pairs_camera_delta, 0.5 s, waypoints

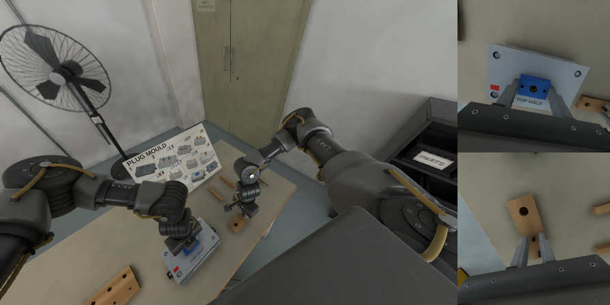R 70 284 708, 0 72 69, -65 -53 55, 22. L -146 341 568, 0 72 69, 69 -50 53, 57. Base. Camera 733, 0 -72 -69

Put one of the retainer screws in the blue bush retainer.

R: position x=+0 y=+0 z=+0 grip=-22 | L: position x=+0 y=+0 z=+0 grip=-10
